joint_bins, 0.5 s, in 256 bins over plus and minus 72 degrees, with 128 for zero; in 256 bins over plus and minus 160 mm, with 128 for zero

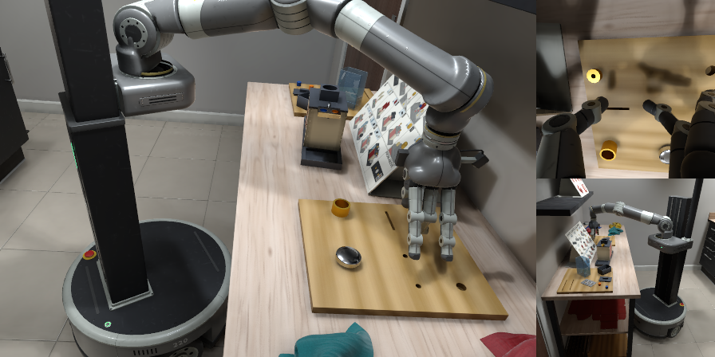R joints 40 72 -59 53 33 94 10, 417 -645 863, 9 3 -100, -56 -83 -7, 59, tips 0 -42 176, 30 121 160, 0 40 178, -30 125 157. Torso joints 717. Base. Camera -188 -994 1329, 46 69 -55, 86 -51 8

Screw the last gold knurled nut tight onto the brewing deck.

120 133 123 115 119 134 149 98 128 128 128 128 128 128 128 128 128 128 128 128 128 128 128 128
